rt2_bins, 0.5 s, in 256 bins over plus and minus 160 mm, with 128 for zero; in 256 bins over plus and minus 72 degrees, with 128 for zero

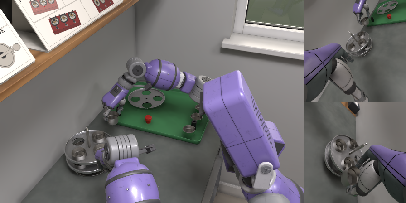R 562 -422 164, 18 -19 -97, 71 70 0, 31, tips 15 15 124, 15 78 125, 6 44 63, -10 42 56. L 516 -43 226, 0 0 -100, -50 86 0, 66, tips 15 8 124, 15 -102 125, 6 -44 74, -10 -40 66. Base. Camera 400 629 952, 0 -82 -57, -100 0 0

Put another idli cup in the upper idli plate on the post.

0 209 167 122 128 128 129 214 128 128 128 128 128 128 128 128 128 128 128 128 128 128 128 128 128 128 79 128 128 128 128 128 128 128 128 128 128 128 128 128 128 128
